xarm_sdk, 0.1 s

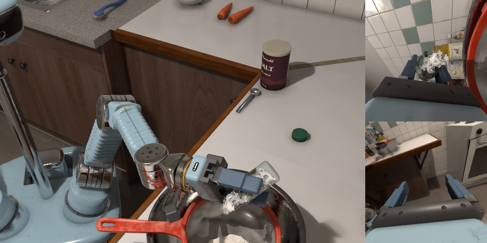R 337 -282 935, 73 64 -26, 64 -76 -10, 94. L 614 546 1109, 65 74 16, -16 34 -92, 46. Camera 1061 350 1681, -76 12 -64, 20 98 -5
right.set_servo_cartesian([336.9, -281.6, 935.1, -159.0, -74.1, 19.6])
right.set_gripper_position(850)
left.set_servo_cartesian([614.5, 546.1, 1108.6, -80.0, 20.1, -37.6])
left.set_gripper_position(413)

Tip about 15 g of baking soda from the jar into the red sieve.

right.set_servo_cartesian([336.6, -280.2, 935.7, -159.3, -74.2, 19.9])
left.set_servo_cartesian([608.1, 569.3, 1108.6, -79.9, 20.1, -37.7])
left.set_gripper_position(326)
